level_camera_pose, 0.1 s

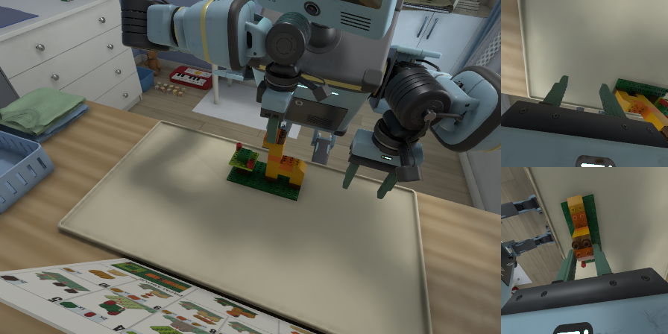R 78 388 483, 0 100 -1, -32 -1 -95, 31. L 260 414 354, 0 100 1, -95 -1 32, 60. Base. Camera 552, 4 72 69, 100 -6 0
R519597371500600499468499405031 L565604338500600501405499532060 B500500500

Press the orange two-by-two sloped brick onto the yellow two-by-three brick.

R519598371500600500468500405000 L565604338500600500405500532060
